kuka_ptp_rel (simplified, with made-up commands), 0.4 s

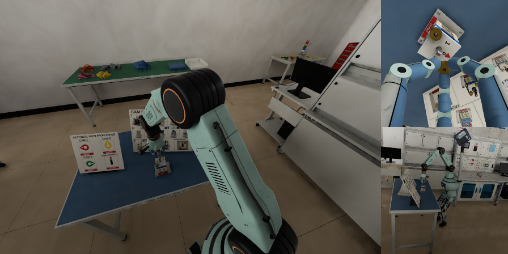R joints -8 30 99 -1 44 18, 498 74 142, 1 1 -100, 99 -17 1, 13, tips 0 -15 146, 12 7 146, -14 8 147. Torso joints 290. Base. Camera 41 163 748, 61 -41 -68, -56 -83 0

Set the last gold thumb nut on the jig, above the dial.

PTP_REL {A1 1.83, A2 2.20, A3 0.49, A4 0.57, A5 -2.41, A6 -7.62}
GRIP(0.5)
